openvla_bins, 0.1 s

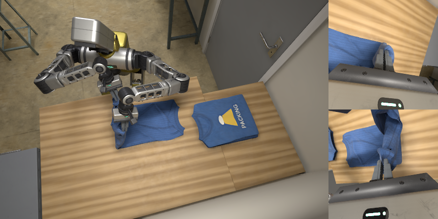R -245 -60 1101, 21 67 71, -95 31 -1, 6. L -197 94 1043, -17 73 66, -94 9 -34, 3. Base. Camera 1223, 3 -38 -93

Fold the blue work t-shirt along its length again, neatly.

124 129 127 128 129 131 7 122 129 127 128 129 131 8 128 128 132
